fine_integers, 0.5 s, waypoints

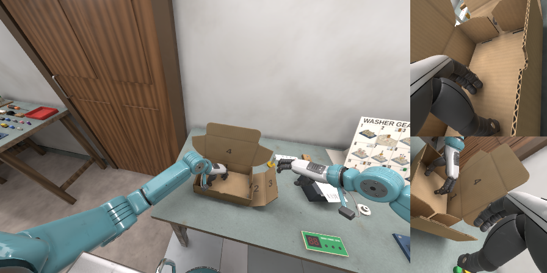R 481 -219 168, 31 10 -95, 47 85 24, 54, tips 15 12 125, 21 80 126, 4 81 126. L 490 44 17, 1 0 -100, -67 74 -1, 59, tips 15 -10 124, 21 -84 125, 4 -83 125. Base. Head 13 42. Camera 127 19 632, 72 17 -67, 23 -97 0
48095,-21875,16789,7517,27549,2634,5356,1531,1185,12456,2083,8026,12561,438,8057,12560,49033,4365,1715,-11259,29294,-86,5863,1477,-986,12416,2096,-8427,12545,435,-8271,12515,0,0,0,2299,7389

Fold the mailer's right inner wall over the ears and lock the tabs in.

50588,-23500,15377,2192,27660,3654,5059,1531,1385,12456,2087,7974,12560,438,7957,12560,48851,4543,744,-11188,29260,56,4298,1678,-1485,12515,2097,-8326,12549,235,-8571,12615,-47,-29,0,2299,7389
